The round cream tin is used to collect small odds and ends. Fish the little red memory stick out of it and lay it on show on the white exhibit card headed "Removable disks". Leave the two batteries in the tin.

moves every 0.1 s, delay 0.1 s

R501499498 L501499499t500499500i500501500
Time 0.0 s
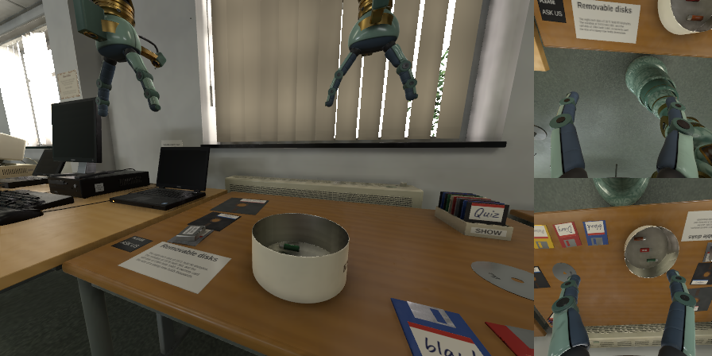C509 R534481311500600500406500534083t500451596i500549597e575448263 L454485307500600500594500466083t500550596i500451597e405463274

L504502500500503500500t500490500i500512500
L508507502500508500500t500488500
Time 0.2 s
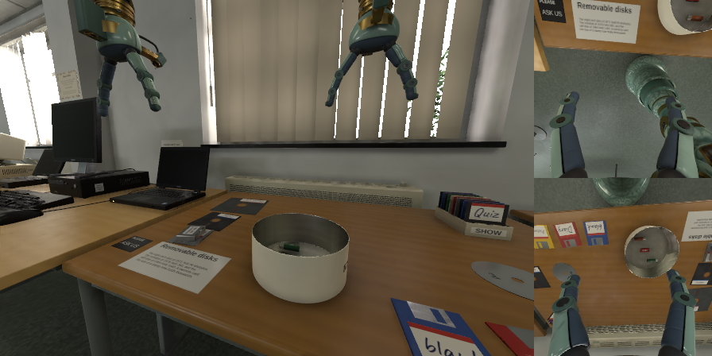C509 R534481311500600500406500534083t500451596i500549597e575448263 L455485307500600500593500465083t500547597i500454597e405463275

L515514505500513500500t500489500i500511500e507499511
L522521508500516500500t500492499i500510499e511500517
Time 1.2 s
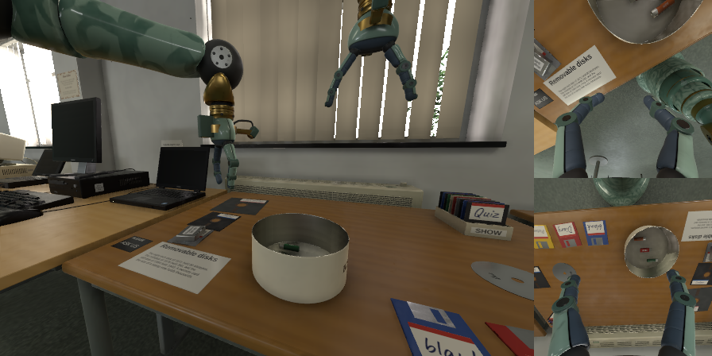C509 R534481311500600500406500534083t500451596i500549597e575448263 L486514321499600499551500414037t500526596i500479597e429460297

L533528512501519499500t500488498i500515496e537507520
L533528512500518500500t500499500i500494501
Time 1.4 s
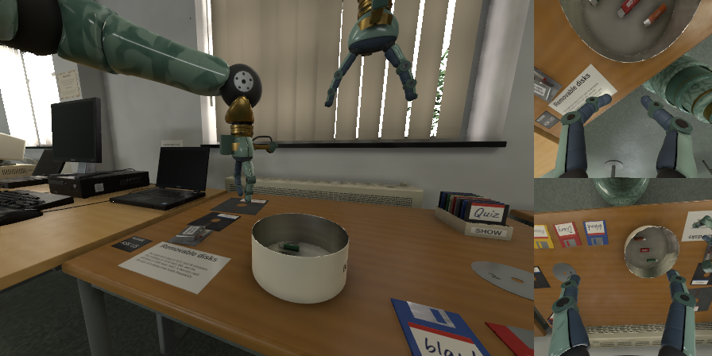C509 R533482315500600500406500533083t500451596i500549597e574449268 L492521328500600500538500408027t500521596i500483596e436462304

L533525513500518500500
L533522513500519500500
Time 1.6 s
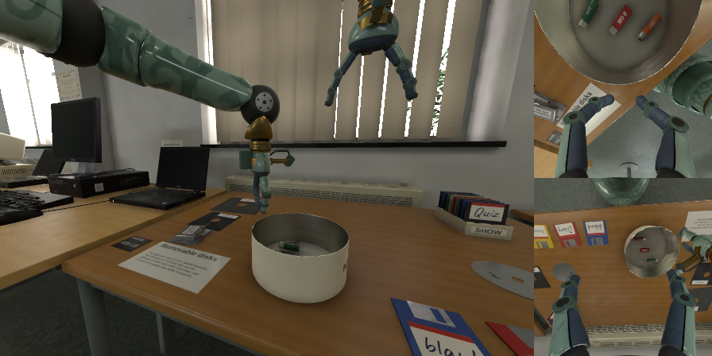C509 R533481315500600500406500533083t500451596i500549597e574449268 L500527331500600500525500403027t500520596i500482596e444464308

L532517512501519500500
L529510511501519500500
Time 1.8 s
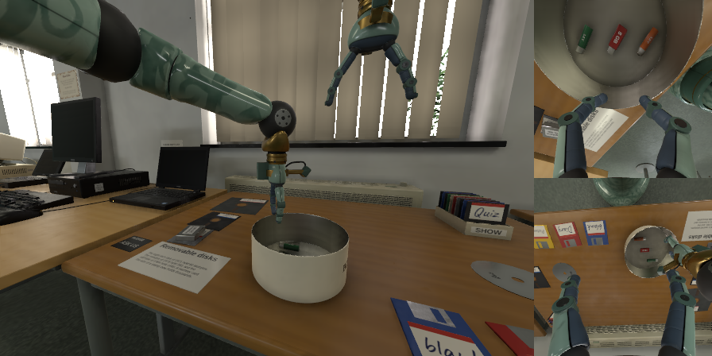C509 R533481315500600500406500533083t500450596i500549597e574449268 L507532334500600500510500401033t500522596i500479596e452468311

L525505510500517500500
L520502507500515500500
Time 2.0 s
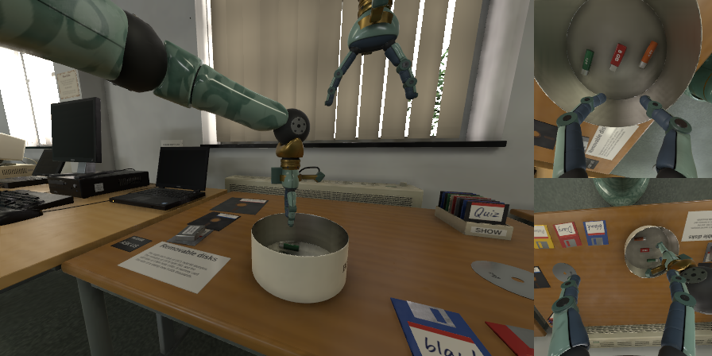C509 R533481315500600500406500533083t500451596i500549597e574449268 L513533337500600500497500400033t500522596i500478596e458470312

L513499505500512500500
L507499502500507500500
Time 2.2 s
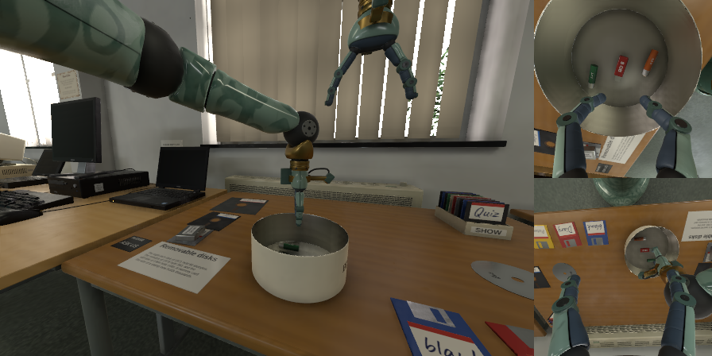C509 R533481315500600500406500533083t500451596i500549597e574449268 L516533338500600500487500401033t500522596i500478596e461471312

L504499500500503500500
hold
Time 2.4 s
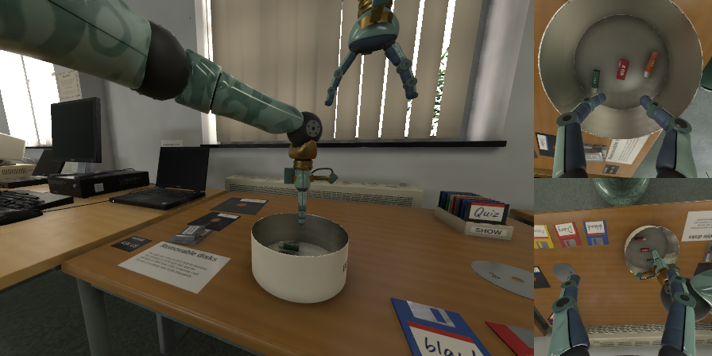C509 R533481315500600500406500533083t500450596i500549597e574449268 L517533338499600500484500401033t500522596i500478596e462471312

L500499499
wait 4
L499498498
hold
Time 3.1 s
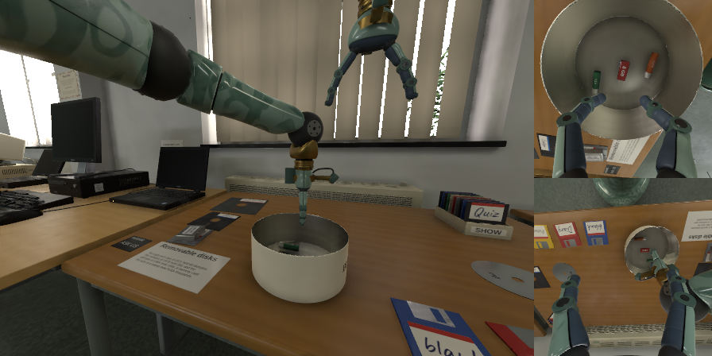C509 R533481315500600500406500533083t500451596i500549597e574449268 L517533338500600500484500401033t500522596i500478596e462471312

hold
L500500499
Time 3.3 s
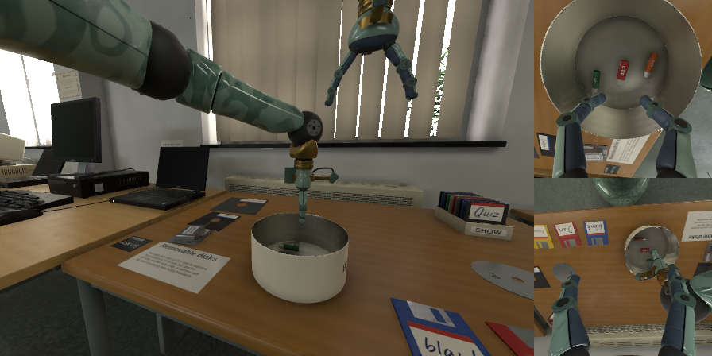C509 R533481315500600500406500533083t500451596i500549597e574449268 L517533338500600500484500401033t500522596i500478596e462471312

L499507498500502500500
L499517498500505500500e503508500
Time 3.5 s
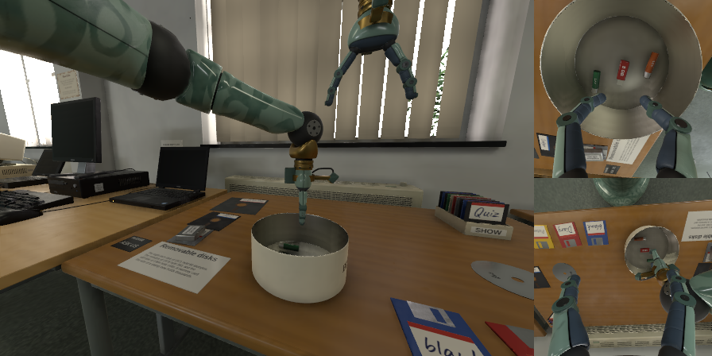C509 R533481315500600500406500533083t500451596i500549597e574449268 L517534338500600500483500401033t500522596i500478596e462472312

L499527498500507500500e507514501
L499535498501507500500e508520501
